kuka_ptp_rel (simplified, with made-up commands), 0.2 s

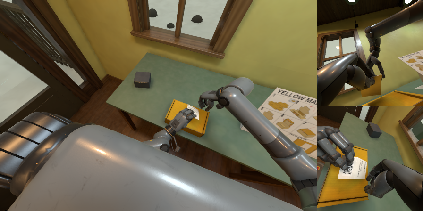R joints 26 48 -41 120 53 -77 3, 483 -120 149, -15 -20 -97, 55 79 -25, 11, tips 17 33 124, 25 62 124, 6 60 124, -14 58 121. L joints -14 24 -58 114 57 34 -46, 405 -66 149, 75 -55 -36, -41 2 -91, 0, tips 16 -39 123, 24 -50 125, 6 -54 124, -13 -52 120. Torso joints 728. Base. Head 21 60. Camera 113 24 686, 46 18 -87, 36 -93 0

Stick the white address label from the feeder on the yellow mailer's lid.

R: PTP_REL {A1 1.52, A2 -4.44, A3 -3.98, A4 -2.92, A5 -4.69, A6 0.24, A7 3.91}
R: GRIP(2.9)
R: SET_thumb({thumb_x 0.0, thumb_y 2.9, thumb_z 0.0})
R: SET_index({index_x -0.2, index_y -2.4, index_z 0.0})
R: SET_middle({middle_x 0.0, middle_y -2.8, middle_z 0.1})
R: SET_ring({ring_x 0.8, ring_y -4.1, ring_z 0.2})
L: PTP_REL {A1 1.89, A2 -0.21, A3 -2.37, A4 -5.17, A5 -1.95, A6 4.33, A7 3.15}
L: GRIP(0.6)
L: SET_thumb({thumb_x -0.1, thumb_y 2.4, thumb_z 0.8})
L: SET_index({index_x 0.0, index_y -0.4, index_z 0.0})
